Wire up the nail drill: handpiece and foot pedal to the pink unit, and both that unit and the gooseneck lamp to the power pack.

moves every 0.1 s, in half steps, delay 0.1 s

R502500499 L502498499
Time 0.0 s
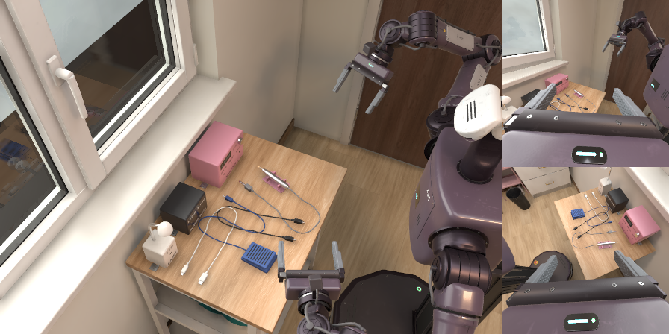C550 R570735502452577458430495571110e670718540 L529733384499511599600503501110e593769301

B504502495
B515507482
B528512465
L491504498 B539517452
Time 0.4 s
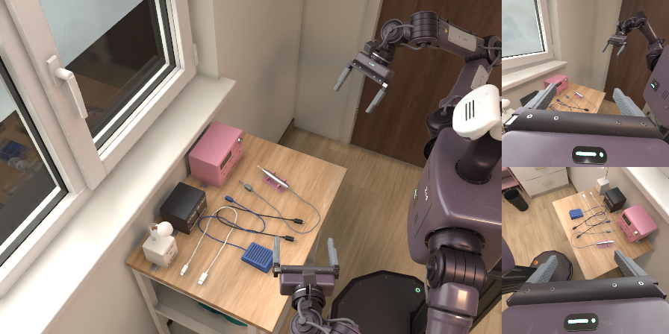C550 R570735504450577460433495574110e670718538 L525733387503511599600503497110e587769302

B545519446
R496500500 B545519447
B539516454
B529512465
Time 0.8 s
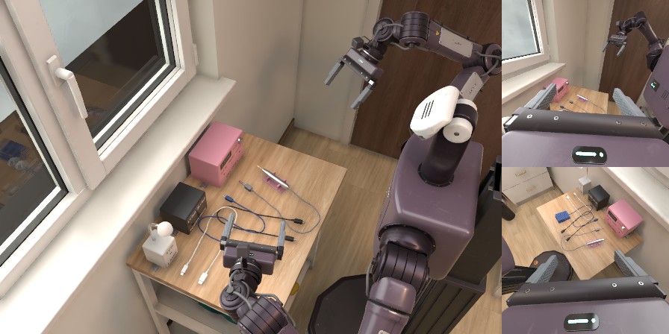C550 R561735511445578468445495583110e669718529 L498734402519511598598502481110e550769308

B515506481
hold
hold
hold
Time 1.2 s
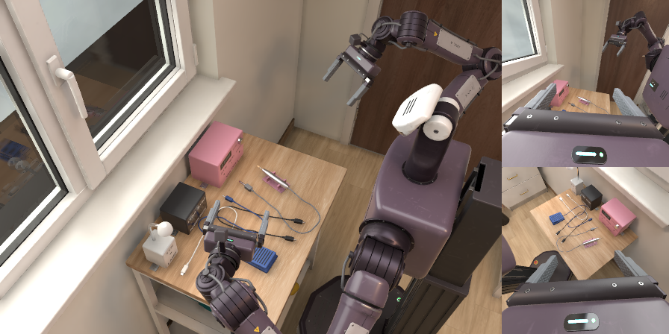C550 R561735513443577471449495586110e668718524 L493733408524511597597503476110e534769313

hold
hold
hold
hold
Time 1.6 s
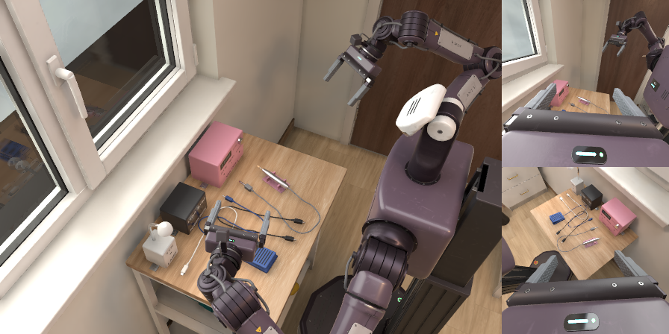C550 R561735514444577471449495586110e668718525 L493734408523511597597503476110e534769313

hold
hold
hold
R500494500 L500494500
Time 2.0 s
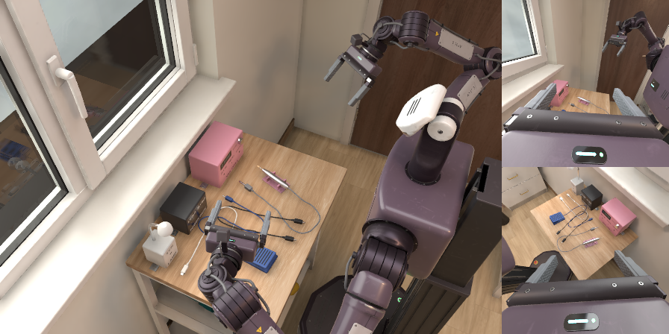C550 R561735513443577471449495586110e668718525 L493733408523511597597503476110e534769313

R502482499e498482501 L502482499e500482500
R504472498e500470500 L504472498e502470499
R504474498e500472500 L504474498e502472499
R504488498 L502486499e500486500
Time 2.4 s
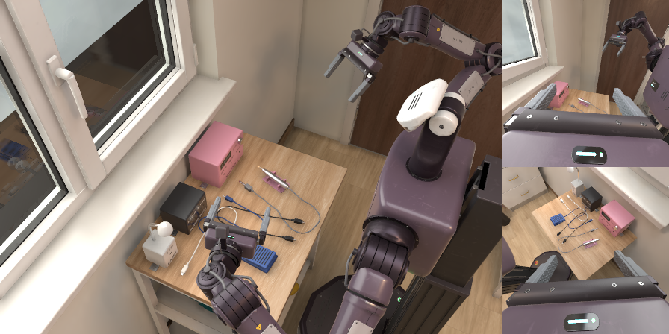C550 R561730513443577471449495586110e668715525 L493729408523511597597503476110e534765313

hold
hold
hold
R503498501 L504498500
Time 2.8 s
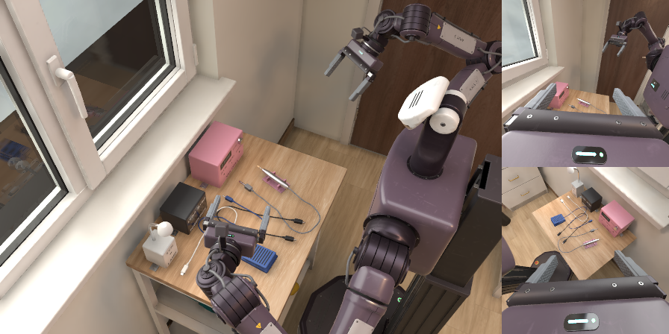C550 R561730513443577471449495586110e668713525 L493728408523511597597503476110e534763313

R501498502500500500460
R489502506499502503460
R474506510498504505460
R448512522497508511500
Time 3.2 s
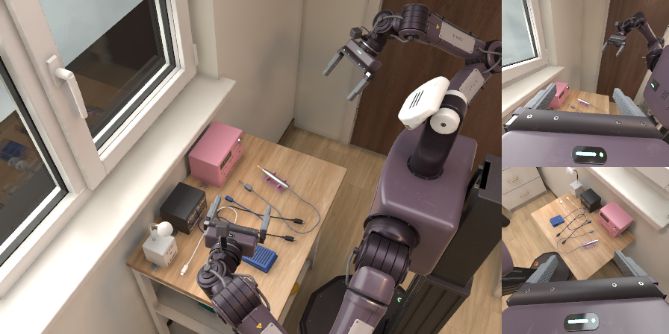C550 R559730514442576471450495587108e667713525 L493728408523511597597503476110e534764313

R426520532496512514460
R412526535495516516460
R407530535494518517463
R409534530493520516500
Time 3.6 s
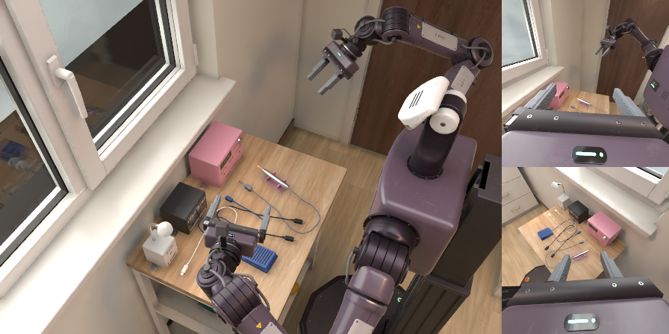C550 R542735521432569475459493591050e660717532 L493728409523511597597503476110e534764313

R409538525492522514500
R409544521491524512500
R410550515491526512500
R416556510491528509500
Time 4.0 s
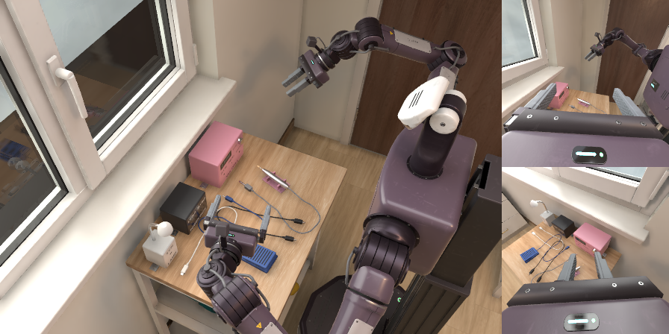C550 R521745526423561482475497597035e647726541 L493728408523511597597503476110e534764313

R422562504490528508500
R426568498489528506500
R432572492490530503500
R439576486492532502500
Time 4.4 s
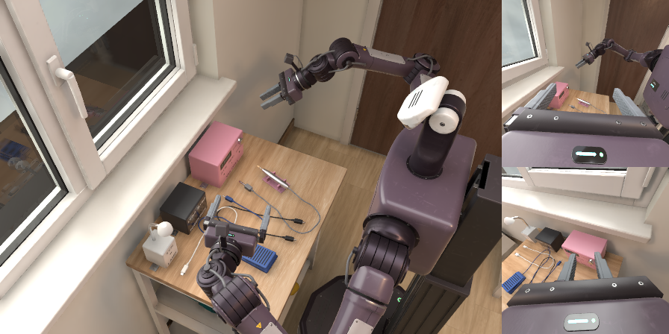C550 R503759527418556494496505600035e632740545 L493728408523511597597503476110e534764313

R447582479494532501500
R457584471493532499500
R465586467494532497500
R475586459495532496500
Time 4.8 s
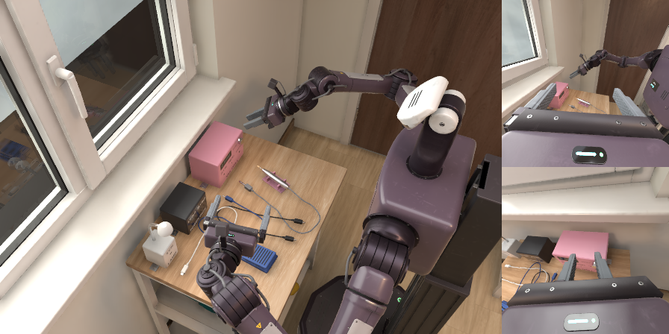C550 R492778522419557511520510597035e619754543 L493728408523511597597503476110e534764313

R483586452497530495500
R493586447501530493500
R505580443502530492500
R515574437503530494500
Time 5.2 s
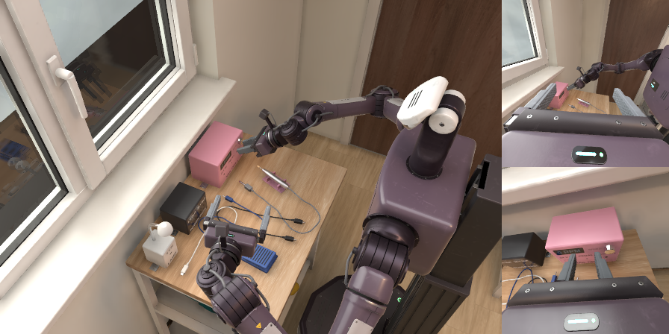C550 R488797511426561528542510590035e607767537 L493728408523511597597503476110e534764313

R522570433505530493500
R529560433505528493500
R533550436508524493500
R530536451506518494500
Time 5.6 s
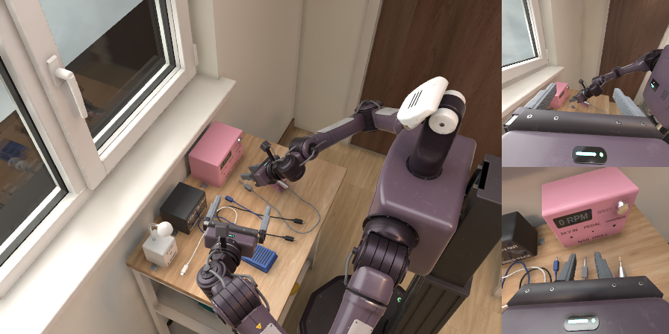C550 R493812496438564545561504579035e597775529 L493728408523511597597503476110e534764313

R523522467504512498500
R514512483502506499500
hold
hold
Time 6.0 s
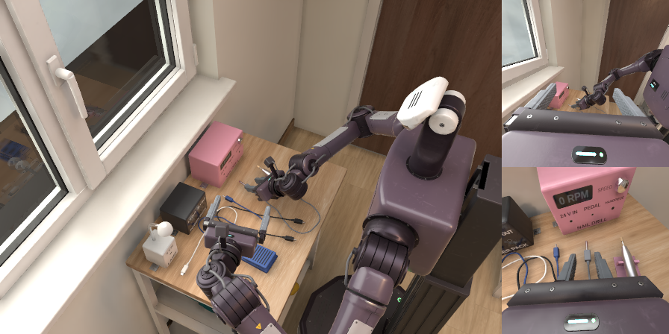C550 R497817490443563552567500574035e591777525 L493728408523511597597503476110e534764313

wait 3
R503498501
hold
R504498503
hold
hold
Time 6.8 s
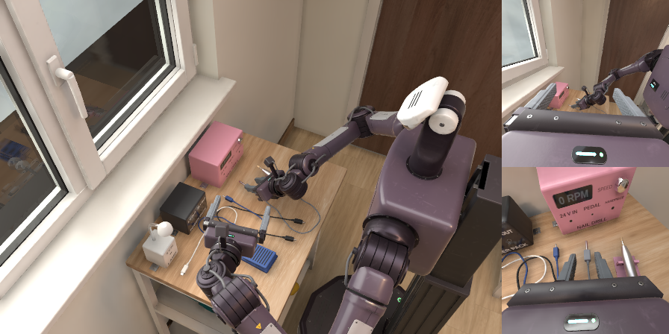C550 R497817490443564552567500574035e591777525 L493728408523511597597503476110e534764313

R500506504500500500489
R496516509
R492524514
R488528516500500500500
